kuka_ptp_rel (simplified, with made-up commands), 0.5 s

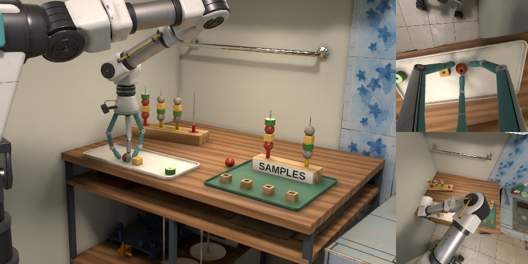R joints 41 106 -70 133 77 -59 52, 306 -505 21, 0 0 -100, 94 -33 0, 41, tips 0 -27 199, 23 13 199, -23 14 199. Torso joints 329. Base. Camera -1031 156 501, 79 -56 -26, -57 -82 2

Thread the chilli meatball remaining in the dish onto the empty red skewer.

GRIP(26.2)
SET_thumb({thumb_x 0.0, thumb_y 7.2, thumb_z -0.1})
SET_index({index_x -4.5, index_y -3.1, index_z 0.0})
SET_middle({middle_x 5.5, middle_y -2.9, middle_z 0.0})
